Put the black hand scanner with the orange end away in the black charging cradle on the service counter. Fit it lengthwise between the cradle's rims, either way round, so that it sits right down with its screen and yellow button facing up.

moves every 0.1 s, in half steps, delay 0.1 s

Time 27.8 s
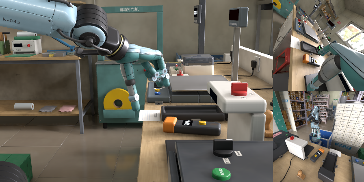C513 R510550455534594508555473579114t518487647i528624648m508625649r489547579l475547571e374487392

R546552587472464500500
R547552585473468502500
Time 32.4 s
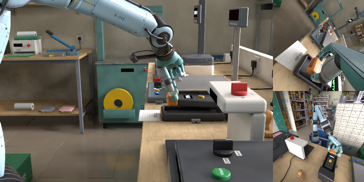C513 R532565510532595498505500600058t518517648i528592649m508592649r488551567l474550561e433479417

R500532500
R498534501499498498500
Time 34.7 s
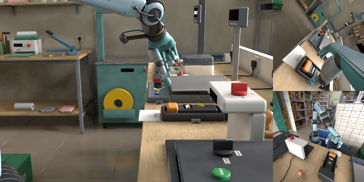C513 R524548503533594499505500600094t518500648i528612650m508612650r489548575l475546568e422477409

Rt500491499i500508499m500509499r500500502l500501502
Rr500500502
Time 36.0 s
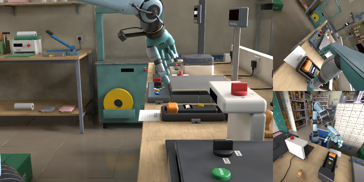C513 R524546503533594498505500600114t518487647i528624648m508624649r489548579l475547571e422477408

hold
hold
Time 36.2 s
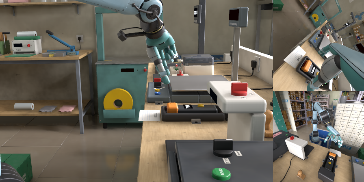C513 R524546503533594498505500600114t518487647i528624648m508624649r489548579l475547571e422477408

hold
hold
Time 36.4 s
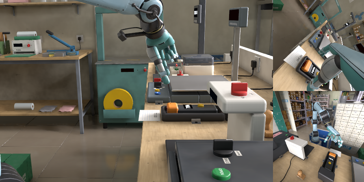C513 R524546503533594498505500600114t518487647i528624648m508624649r489548579l475547571e422477408

done
